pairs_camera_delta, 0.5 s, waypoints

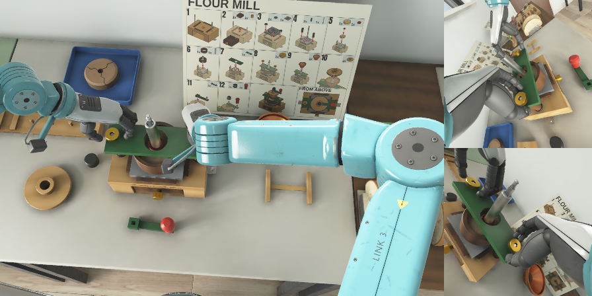R -51 -17 832, 0 42 91, -27 -87 41, 41, tips 15 19 124, 24 74 125, 7 75 125. L -231 -29 834, -2 41 91, -96 24 -13, 42, tips 15 -18 124, 24 -75 125, 6 -75 125. Base. Camera 918, 2 -42 -91

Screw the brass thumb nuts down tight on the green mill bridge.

R: position x=+0 y=+1 z=+0 rotation rx=-0.1 ry=-13.7 rz=-28.9 grip=+1 thumb thumb_x=+0 thumb_y=+0 thumb_z=+0 index index_x=+0 index_y=+1 index_z=+1 middle middle_x=+0 middle_y=+0 middle_z=+0 | L: position x=+0 y=+1 z=-1 rotation rx=+0.5 ry=-12.6 rz=-29.1 grip=-1 thumb thumb_x=+0 thumb_y=+0 thumb_z=+1 index index_x=+0 index_y=+0 index_z=+0 middle middle_x=+0 middle_y=+0 middle_z=+0 | base forward=+0 left=+0 turn_left=+0.0
